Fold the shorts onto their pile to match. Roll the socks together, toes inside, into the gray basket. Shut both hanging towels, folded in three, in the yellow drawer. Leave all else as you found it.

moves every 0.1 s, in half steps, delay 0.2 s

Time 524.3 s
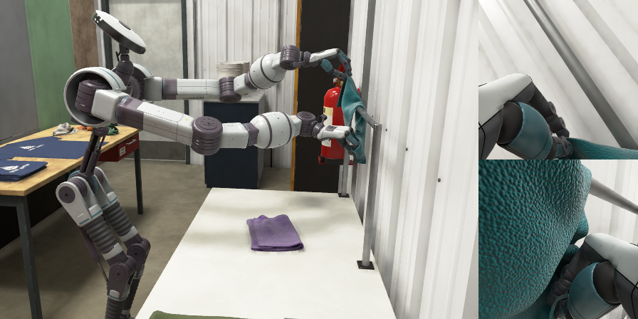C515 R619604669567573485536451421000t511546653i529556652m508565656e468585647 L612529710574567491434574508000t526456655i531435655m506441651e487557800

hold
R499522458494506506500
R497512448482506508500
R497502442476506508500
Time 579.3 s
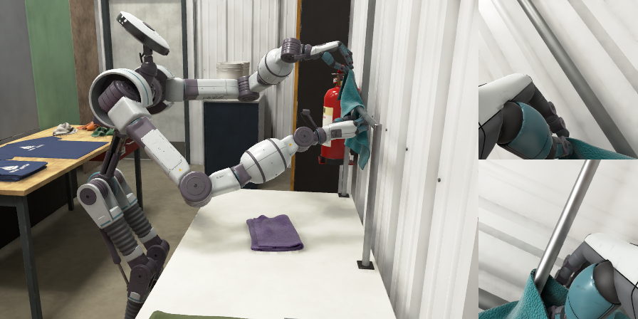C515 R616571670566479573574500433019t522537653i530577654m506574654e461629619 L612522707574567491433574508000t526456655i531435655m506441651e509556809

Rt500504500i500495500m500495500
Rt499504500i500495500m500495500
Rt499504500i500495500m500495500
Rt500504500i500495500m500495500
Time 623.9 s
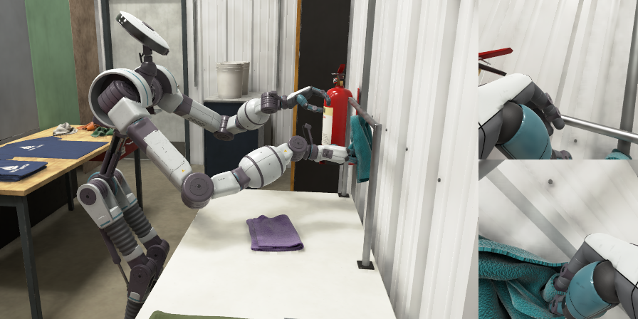C515 R618611682579525557558501419000t521549654i531563655m505562655e461632625 L593566728574536443435560453034t521470653i530415655m506414655e478614833

R502504498 L516536496472498512500e490538472
R502502500 L516534494472498510500e490534472
R500504500 L518536496472498510500
R500500500 L518532494474498510500
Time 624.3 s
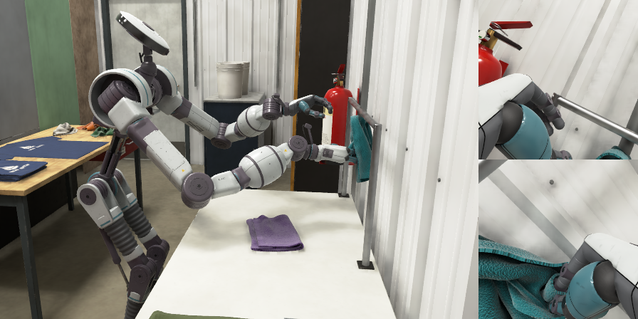C515 R618611682578525557559500419000t521549654i531563655m505562655e461632625 L595573727571529436431543442034t521470653i530415655m506414655e476623827

R500502498 L516532494476500510500
L516528492478500508500
R502502500498498500500 L516528492478498508500
R502502500 L522526488480498508500
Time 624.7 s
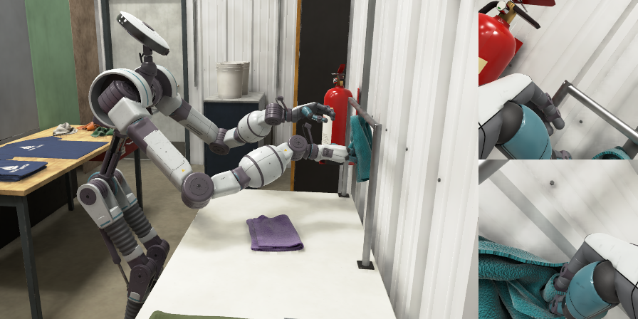C515 R618610681578525557559500419000t520549654i531563655m505562655e461632625 L599579725570521432429526435034t521470653i530415655m506414655e474630821

R502500500 L526524482482500508500e504516464
L532524472482500506500e509510460
R500500500 L536522468482500506500e513510452
L538522465484500506500
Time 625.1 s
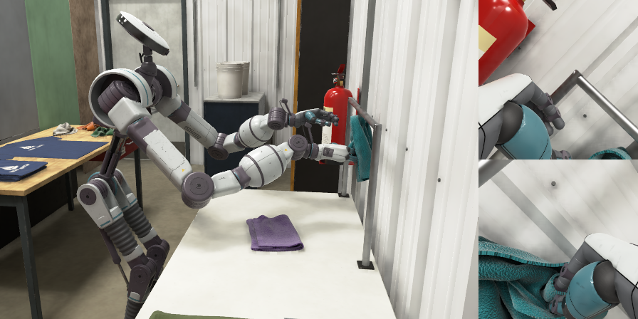C515 R618610681578525558560500420000t520549654i531563655m505562654e461631624 L603584723569515429428513432034t521470653i530415655m506414655e473635813

R500502498 L534520468486502506500
L522512478490500504500
hold
hold
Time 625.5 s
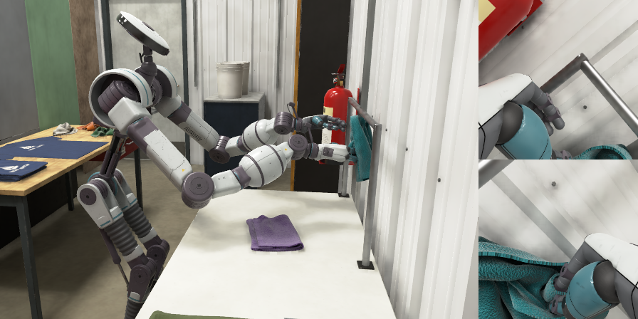C515 R618610681578526557559500420000t520549654i531563655m505562654e461631624 L610588716568510427427502432034t521470653i530415655m506414655e476636804

hold
hold
hold
hold
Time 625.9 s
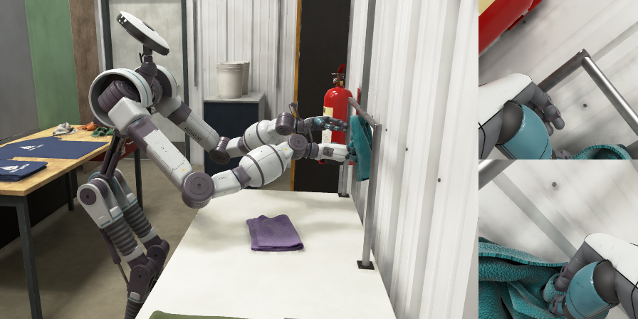C515 R618609681578526558560500420000t520549654i531563655m505562654e461631624 L611588715568509427427500432034t521470653i530415655m506414655e476637802

L502502498
hold
hold
L502502500
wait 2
L504500492t500499500i500501500m500501500
L506500484500498500500t500495499i500503499m500502499
